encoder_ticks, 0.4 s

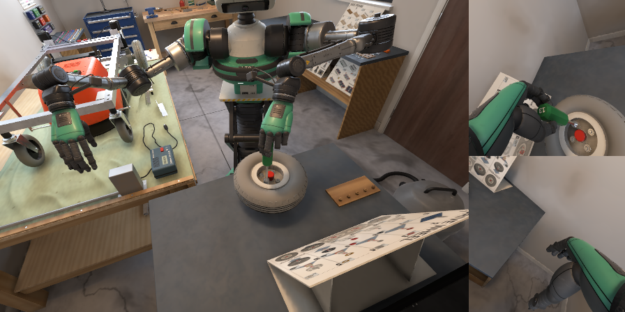R joints 64 52 -23 66 72 -87 -29, 584 -436 281, 0 0 -100, 89 46 0, 95, tips 15 -8 124, 21 102 126, 4 102 125, -12 103 122, -27 100 104. L joints 112 44 -104 106 76 -58 49, 529 81 259, 1 -1 -100, -94 34 -1, 24, tips 16 -28 124, 24 -68 126, 6 -65 125, -10 -40 64, -21 -39 58. Torso joints 319. Base. Camera 1016 50 690, -72 -11 -69, -8 99 -7
2779,2635,1788,2802,2863,1060,1718,95,15,-8,124,21,102,126,4,102,125,-12,103,122,-27,100,104,3325,2545,866,3254,2908,1383,2611,24,16,-28,124,24,-68,126,6,-65,125,-10,-40,64,-21,-39,58,319,0,0,2048

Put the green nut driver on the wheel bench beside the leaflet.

2779,2636,1788,2803,2863,1060,1718,95,15,-9,124,21,102,125,4,102,125,-12,103,122,-28,102,104,3329,2544,870,3253,2914,1378,2607,9,16,-40,121,23,-61,123,6,-61,123,-10,-40,59,-21,-39,54,319,0,0,2048
